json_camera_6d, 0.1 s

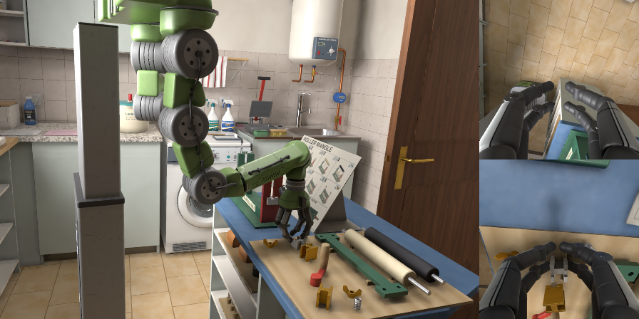R 167 237 1180, -2 99 17, 91 -5 40, 3, tips 18 -11 143, 18 8 142, -18 19 146, -18 -21 146. L -258 -100 1783, -6 97 23, 85 -7 52, 16, tips 18 16 147, 18 -16 147, -18 -16 147, -18 16 147. Base. Camera 524, 6 -97 -23
{"right": {"position": [0.167, 0.237, 1.180], "rotation": [-0.405, -0.161, 0.900, 0.914, -0.046, 0.403], "gripper": 0.003, "thumb": [0.018, -0.011, 0.143], "index": [0.018, 0.008, 0.142], "middle": [-0.018, 0.019, 0.146], "ring": [-0.018, -0.021, 0.146]}, "left": {"position": [-0.258, -0.100, 1.783], "rotation": [-0.523, -0.227, 0.822, 0.851, -0.074, 0.520], "gripper": 0.016, "thumb": [0.018, 0.016, 0.147], "index": [0.018, -0.016, 0.147], "middle": [-0.018, -0.016, 0.147], "ring": [-0.018, 0.016, 0.147]}, "base": [0.000, 0.000, 0.000]}

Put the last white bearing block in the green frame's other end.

{"right": {"position": [0.167, 0.236, 1.180], "rotation": [-0.405, -0.161, 0.900, 0.914, -0.046, 0.403], "gripper": 0.000, "thumb": [0.018, 0.005, 0.134], "index": [0.018, -0.015, 0.128], "middle": [-0.018, -0.017, 0.126], "ring": [-0.018, 0.016, 0.126]}, "left": {"position": [-0.258, -0.100, 1.783], "rotation": [-0.523, -0.227, 0.822, 0.851, -0.074, 0.521], "gripper": 0.016, "thumb": [0.018, 0.016, 0.147], "index": [0.018, -0.015, 0.147], "middle": [-0.018, -0.016, 0.147], "ring": [-0.018, 0.016, 0.147]}, "base": [0.000, 0.000, 0.000]}
